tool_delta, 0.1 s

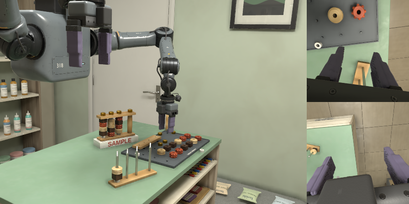R -139 48 674, 0 100 0, -43 0 -90, 94. L 74 394 1315, 0 100 0, 66 0 -75, 50. Base. Camera 563, 1 20 98, 100 -4 0

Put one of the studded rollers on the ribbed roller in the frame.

R500500500500500500500 L541493523500500500500 B500500500
